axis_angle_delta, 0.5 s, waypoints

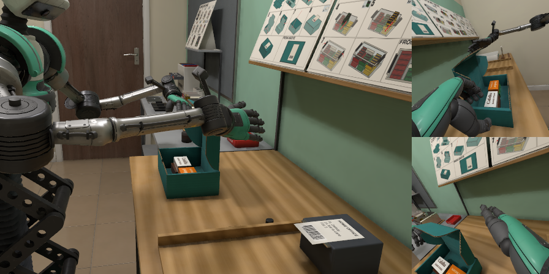R 567 -208 228, -8 83 -55, 98 18 13, 29, tips 55 104 74, 27 143 97, 4 153 102, -18 145 97, -40 123 85. L 500 174 145, -24 -51 -83, -45 81 -37, 46, tips 15 -16 124, 21 -77 125, 4 -77 125, -12 -78 122, -28 -80 110. Base. Camera 313 -1041 459, 24 93 -28, 97 -24 3

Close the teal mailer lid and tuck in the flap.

right position: 3.4 -2.4 -0.8; rotation: 0.76 0.45 0.47 20.9; gripper: 2.9; thumb: 0.0 0.0 0.0; middle: 0.0 -0.1 0.0; little: 0.0 0.0 0.0
left position: 2.5 1.1 1.9; rotation: -0.38 0.79 0.48 20.7; gripper: 4.6; thumb: 0.0 0.0 0.0; index: 0.0 0.0 0.0; middle: 0.0 0.0 0.0; ring: 0.0 0.0 0.0; little: 0.0 0.0 0.0
base: 0.0 0.0 0.0
